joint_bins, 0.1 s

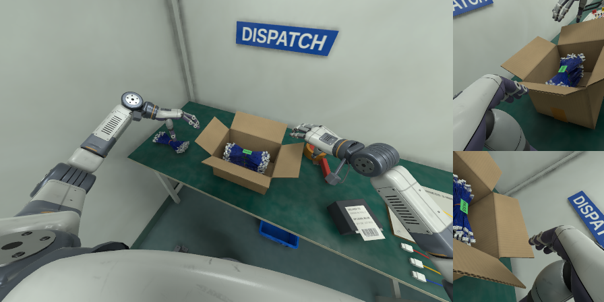R joints 22 51 -23 118 55 -44 -19, 570 -204 230, 54 8 -84, 51 76 41, 96, tips 15 -12 123, 21 106 124, 4 106 125, -13 107 122, -28 104 102. L joints 40 49 -27 76 108 -76 -47, 575 282 204, -9 -43 -90, -53 78 -32, 96, tips 15 12 123, 21 -104 125, 4 -106 125, -12 -107 122, -28 -104 102. Torso joints 756. Base. Camera 126 15 664, 63 12 -77, 19 -98 0

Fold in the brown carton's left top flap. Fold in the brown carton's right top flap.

128 125 126 126 125 129 128 255 128 128 128 128 128 128 128 128 128 128 128 128 128 128 128 127 125 128 121 131 121 117 255 128 128 128 128 128 128 128 128 128 128 128 128 128 128 128 128 128 128 128
